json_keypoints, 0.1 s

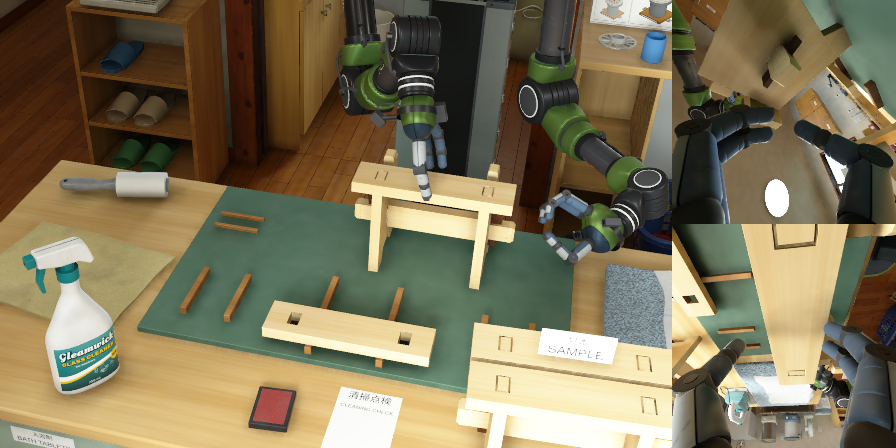R 549 44 227, 1 25 -97, -100 0 -1, 86, tips 0 -52 146, 12 51 147, -12 51 147. L 502 246 124, 41 -90 14, 75 25 -61, 19, tips 0 19 129, 12 -18 130, -12 -18 130. Base. Camera 1877 193 1058, -79 -19 -58, -24 97 2
{"right": {"points": [547.6, 13.7, 342.7, 602.1, 43.7, 227.2, 496.1, 43.6, 225.8], "thumb": [0.0, -52.3, 145.9], "index": [11.5, 50.8, 146.5], "middle": [-11.5, 50.8, 146.8]}, "left": {"points": [452.7, 354.0, 106.9, 516.5, 250.5, 111.7, 486.8, 240.8, 135.6], "thumb": [0.0, 18.6, 129.0], "index": [11.5, -17.8, 130.4], "middle": [-11.5, -18.0, 130.4]}, "base": [0.0, 0.0, 0.000]}

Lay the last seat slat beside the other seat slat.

{"right": {"points": [607.6, -1.1, 357.5, 656.3, 27.2, 238.6, 548.8, 24.3, 242.6], "thumb": [0.0, -53.1, 145.8], "index": [11.5, 51.7, 146.5], "middle": [-11.5, 51.6, 146.8]}, "left": {"points": [453.0, 354.0, 106.7, 516.9, 250.7, 111.4, 487.0, 240.9, 135.5], "thumb": [0.0, 18.3, 128.9], "index": [11.5, -18.0, 130.4], "middle": [-11.5, -18.2, 130.5]}, "base": [0.0, 0.1, 0.000]}
